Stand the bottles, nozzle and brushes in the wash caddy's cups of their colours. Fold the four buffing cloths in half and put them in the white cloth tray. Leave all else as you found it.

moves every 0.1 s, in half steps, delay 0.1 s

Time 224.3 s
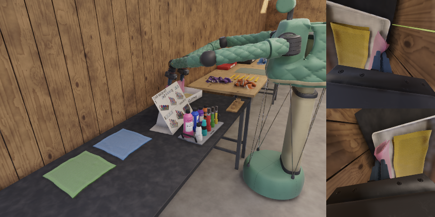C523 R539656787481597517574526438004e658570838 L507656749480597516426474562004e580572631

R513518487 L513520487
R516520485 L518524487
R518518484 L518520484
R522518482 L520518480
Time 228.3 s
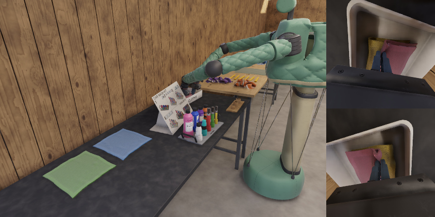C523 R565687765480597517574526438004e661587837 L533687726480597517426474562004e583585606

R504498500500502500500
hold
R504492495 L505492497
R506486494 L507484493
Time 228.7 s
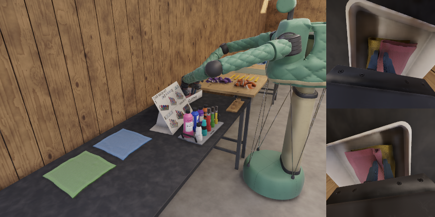C523 R565687765480597517573526437016e662587837 L533687726480597517427474563016e583585606

R511478491 L512476490
R514472489 L514472489
R514470489 L515470490
R514470489 L514468491
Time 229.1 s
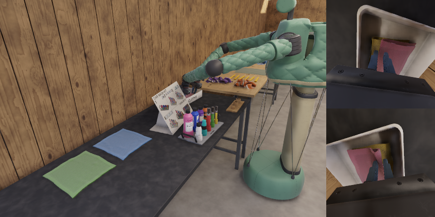C523 R567683763480597517573526437016e662586838 L535683725480597517427474563016e583583603

R512468493499500498500e493488497 L511468491499500498500e496486505
R508466495496500498500 L507466493498500497500
R505466497 L505466497498500497500
R505466497498500497500 L504464500498500497500
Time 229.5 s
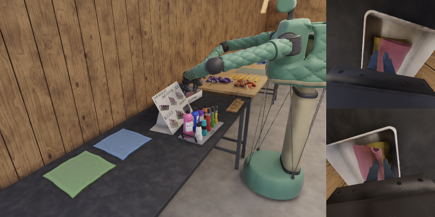C523 R569677761481597515574524437016e662582839 L536677723481597516426475563016e583579601

R503464498498500497500 L504464500498500497500
R503466498498500497500 L504466500498500497500
R503472501498500497500 L503472498496500498500
R502478499 L503478498
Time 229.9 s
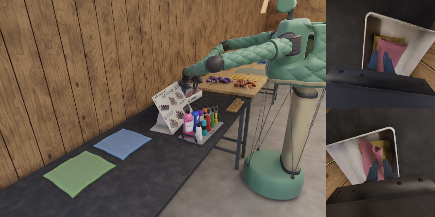C523 R569670761483598514574522436016e663580841 L537670723484598515426478563016e582575600

R502486499 L502486499499500498500
hold
hold
hold
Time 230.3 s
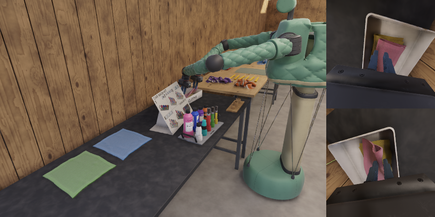C523 R569669761484598513574521436016e663578841 L537669723485598514426479564016e582574600

hold
R503496501500500500492
R503496501500500500492
R502496499500500500492
hold
R502498499500500500495
R503498501500500500495
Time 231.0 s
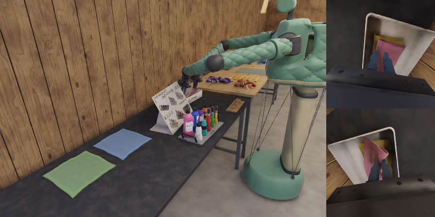C523 R569668761484598513574521436009e663578841 L537669723485598514426479564016e582574600

hold
hold
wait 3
R503502498
R504508500
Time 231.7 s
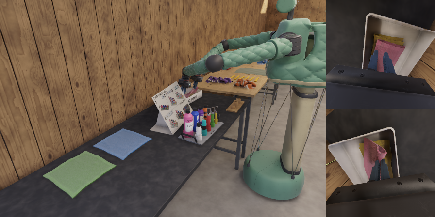C523 R569669761484598513574521436004e663578841 L537669723485598514426479564016e582574600

R506516501499500498500
R505520504e491512489
R507522503
R506522501
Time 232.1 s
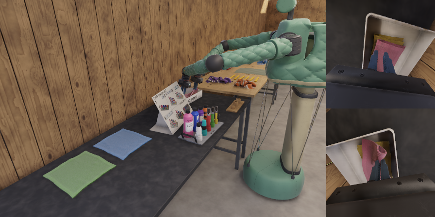C523 R570673762485598513574520436004e663580841 L537669723485598514426479564016e582574600

R506522501499500498500
R507524503
R507524503
R508524502499498498500
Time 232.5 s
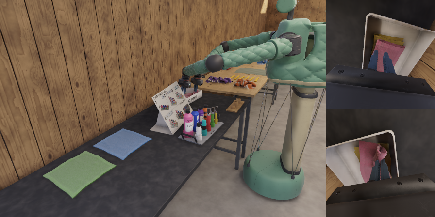C523 R571678762486598512575519436004e663582840 L537669723485598514426479564016e582574600

R506522501
R506522501
R506518501
R506510501497500499500
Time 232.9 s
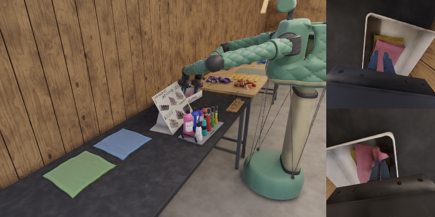C523 R572683762486598512575518437004e664585840 L537669723485598514426479564016e582574600

R503504501
R503500501500500500500
R502498499
hold
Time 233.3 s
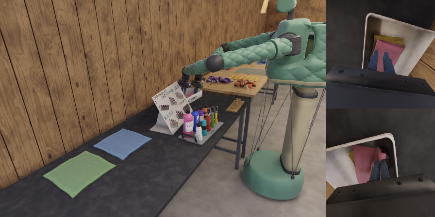C523 R572685763486598511575517437004e664586840 L537669723485598514426479564016e582574600

hold
hold
L503500505499500498528
L505506511496502498500
L505512518495504496500
